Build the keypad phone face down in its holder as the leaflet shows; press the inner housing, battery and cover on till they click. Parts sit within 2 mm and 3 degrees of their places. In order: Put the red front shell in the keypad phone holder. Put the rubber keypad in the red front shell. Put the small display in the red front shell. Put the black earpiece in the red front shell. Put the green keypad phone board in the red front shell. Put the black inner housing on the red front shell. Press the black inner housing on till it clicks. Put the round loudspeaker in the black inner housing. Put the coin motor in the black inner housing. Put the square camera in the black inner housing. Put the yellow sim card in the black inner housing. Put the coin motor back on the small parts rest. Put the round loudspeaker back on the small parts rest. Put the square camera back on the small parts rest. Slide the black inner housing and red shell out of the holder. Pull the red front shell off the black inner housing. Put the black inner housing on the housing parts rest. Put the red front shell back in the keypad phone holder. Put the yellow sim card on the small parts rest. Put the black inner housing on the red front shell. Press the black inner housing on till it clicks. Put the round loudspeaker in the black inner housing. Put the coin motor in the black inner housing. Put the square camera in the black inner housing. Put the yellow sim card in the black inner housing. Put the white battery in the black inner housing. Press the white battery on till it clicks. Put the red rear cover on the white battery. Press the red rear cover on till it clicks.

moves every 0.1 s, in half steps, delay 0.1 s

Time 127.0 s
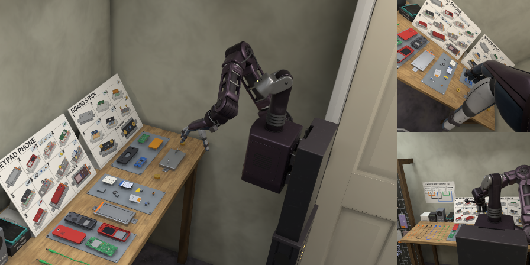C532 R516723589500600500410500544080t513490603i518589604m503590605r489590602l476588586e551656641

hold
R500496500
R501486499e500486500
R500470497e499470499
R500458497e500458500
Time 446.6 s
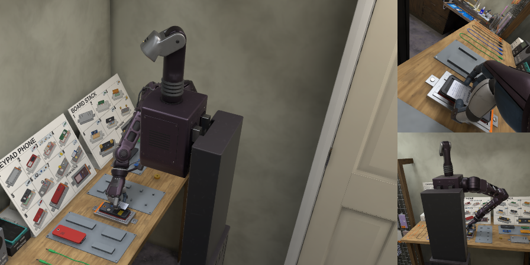C532 R451796579520598493468499405018t514518591i514559592m505537557r492535551l482534546e473707645

R502504484
hold
hold
hold
R500510500499502496500
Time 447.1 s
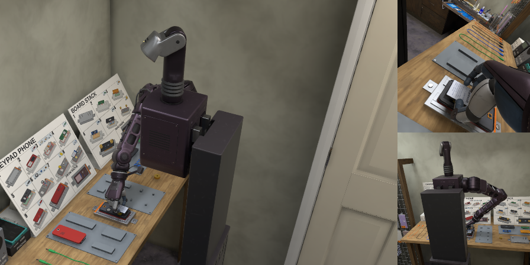C532 R451797577520598492467499405018t514518591i514559592m505537557r492535551l482534546e471708644

R499518499494504491500
R500516497494504494500e507518493
R501510499
R499506499
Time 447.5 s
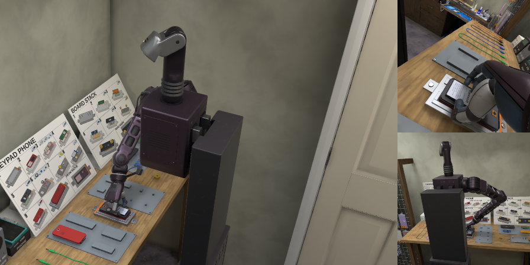C532 R451800577523597489465498406018t514518591i514559592m505537557r492535551l482534546e472711642

hold
hold
Rt499501500i500496499
Rt500501500i500499500
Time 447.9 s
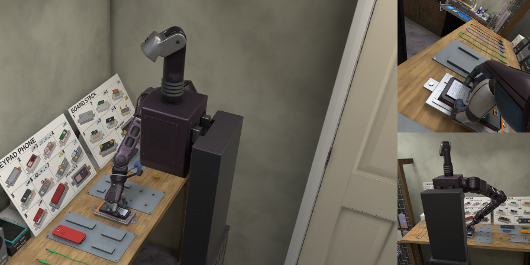C532 R451800577523597489465498406018t514518591i514559592m505537557r492535551l482534546e472711642

Rt500499500i500501500
Rt500496500i500504500
hold
Ri500503500
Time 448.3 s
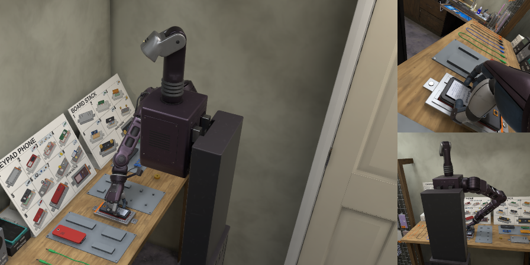C532 R451800577523597489465498406021t514516591i514562592m505537557r492535551l482534546e472711642

Rt499498500
R501500499t499498500
hold
hold
R500486497
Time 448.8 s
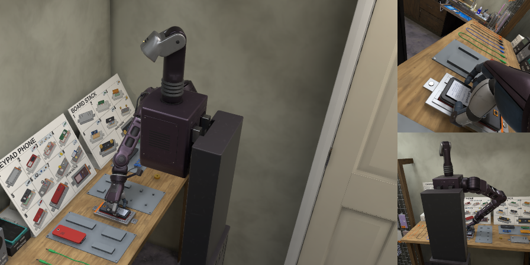C532 R451800577523597489465498406024t514513590i514564592m505537557r492535551l482534546e472711642

R500476497
R500482500t500501500i499501499m500500502r500500502l500500501
R501492499m500500504
Rm500500504l500500501
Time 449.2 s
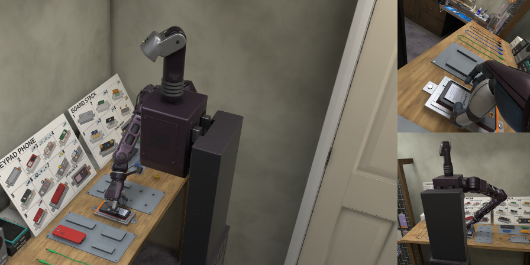C532 R451797577523597489465498406024t513513591i514564592m505537557r492535551l482534546e471709644

R500500497t500501500m500500503r499500502l500500501
Rl500500501
Rm500500501r500500502l500500501
Rt500505500i500495500r500499502l500499503
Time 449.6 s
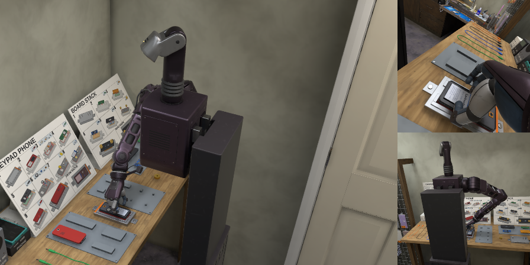C532 R451797577523597489465498406023t514514591i513565591m505537562r491534554l482534548e471709644

R499504499503500506500t501510500
R499508499507498513500t501507500i501495500e496498499
R499512499511496520500t500501500i500495500e503502500
R499514499511496523500t500499500i501495500e518514502
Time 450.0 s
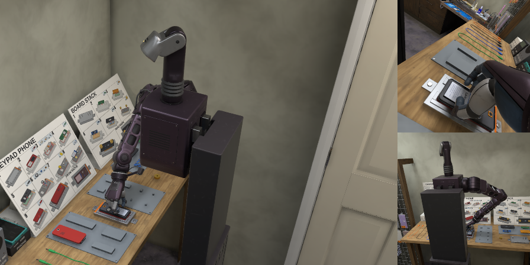C532 R451798577515599494467499406013t514522591i514558591m505537562r492533555l482533550e471709643

R499510499507498516500t500500499e521514502
Rt500502500e510506501
Rt500502499i500497499l500500499
Rt501509497i502490496m500500498r500501498l501500498
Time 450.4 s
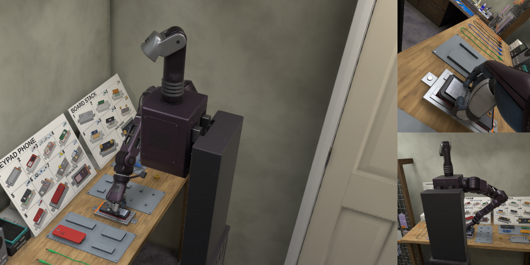C532 R450800577508600497468500405010t514523590i515554591m505537562r492533555l482533550e474711644

Rt500503499i500497499m499500500r500501500l501500500
R501504499t500499501i499504502m500500501r500500501
R501510499l500500501
R500514497
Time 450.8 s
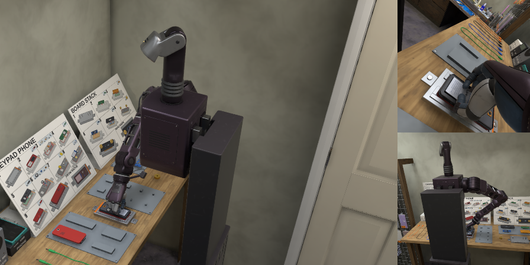C532 R450800577508600497468500405006t515526590i515552591m505536562r492534556l482533550e474711643

R500516497
Rt500498502i499504502
Ri499505503
Rt500498503
Ri499506503
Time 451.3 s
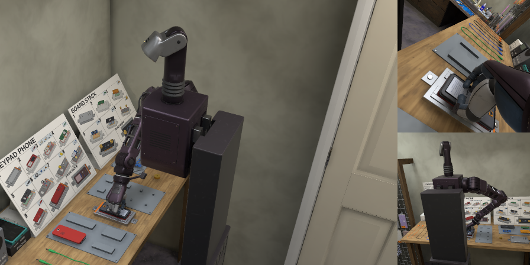C532 R450801577508600497468500405006t515525589i515552590m505537562r492534556l482533550e473711643

Rt499497504i498506504
Ri498507504
Rt499493504i498511504
R499500499t497480504i496526502
R496486496t497474506i496534504
R478480483t497477504i497530502
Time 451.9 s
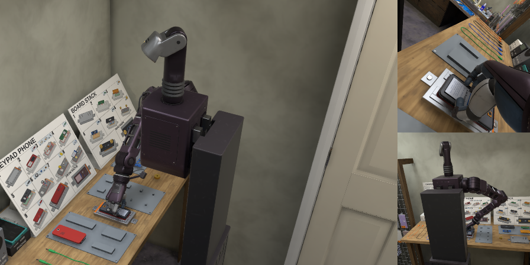C532 R450799577508600497468500405033t513510593i512575594m505537562r492534556l482533550e474710644

R455478466501500501500t499486502i500507502
R437484450t501501500i502491501
R425492441t501506500i501487501
R420498441500502503500i501492500
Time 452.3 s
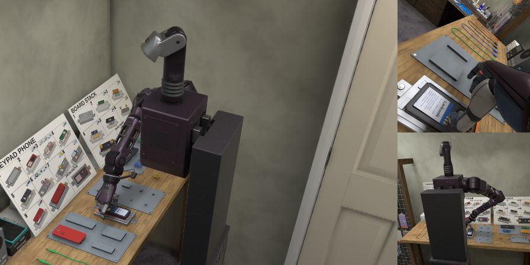C532 R437796568508600498468500405042t512502595i512577596m505537562r492534556l482533550e464712637

R420500441i500496500
R421500443t500501500
R421498443501500501500
R425498444501500504500
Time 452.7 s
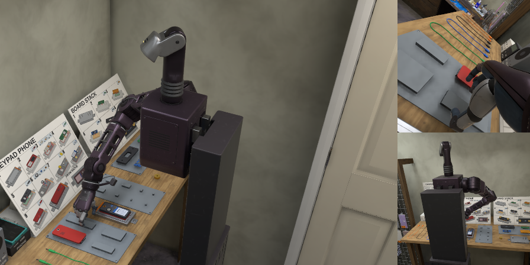C532 R420796556507600498467500406037t512505595i512573596m505537562r492534556l482533550e452714624

R431500447
R447504460
R463506471
R482506484
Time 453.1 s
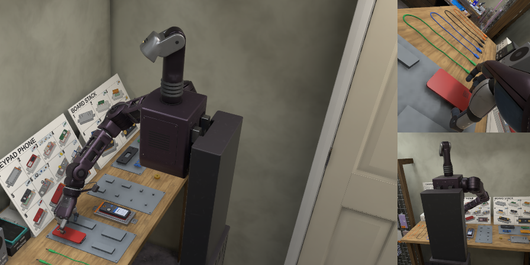C532 R408797547506600498467500406037t512505595i512573596m505537562r492534556l482533550e446716613

hold
R500500497
hold
hold
R504508499501500501500
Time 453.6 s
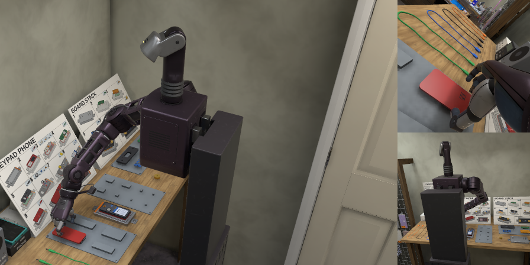C532 R407797547505600498467500406037t512505595i512573596m505537562r492534556l482533550e446717612

R511518497
R513526496
R509526497
R503522497
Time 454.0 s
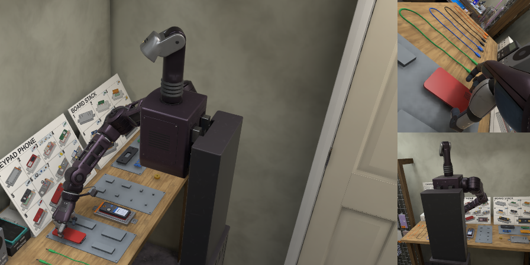C532 R409801546505600498467500406037t512505595i512573596m505537562r492534556l482533550e447719611

R501516499
R501508499
R500502497
hold
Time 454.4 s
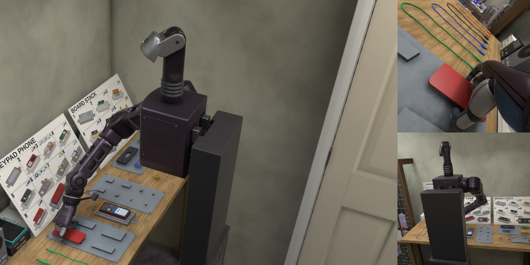C532 R409804546505600498467500406037t512505595i512573596m505537562r492534556l482533550e448721609

hold
Rt500502498i500497497
Rt501505496i501495496
Ri501495497
Rt500504497i500496498
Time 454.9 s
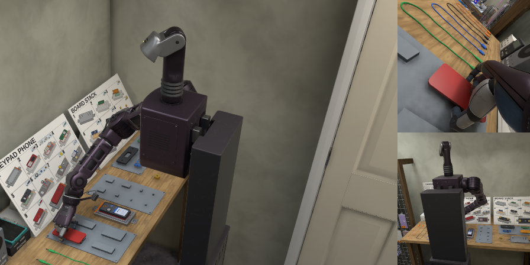C532 R409804546505600498467500406032t513508593i513569592m505537562r492534556l482533550e448721609

Rt500501500i500499500
Rt499503501i500497500m500500498r500500498l500500498
Ri501496500m500500497
Rt500504499r500500497l501500498
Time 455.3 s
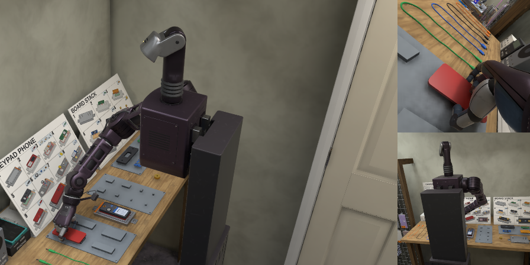C532 R409804546505600498467500406031t512509592i513569592m505537561r492534555l482533549e448721609

Rm500500497l501500498
Rt501504499i500496499r500500498
Rm500500497r500500498l500500498
Rr500500498l500500498
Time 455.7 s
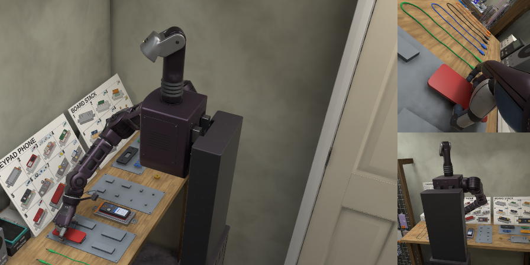C532 R409804546505600498467500406030t513510592i513568592m505537558r492533552l483533547e448721609

R501494499
R501484499m500500498r500501498l500501499e490482507
R506474503
R511468509
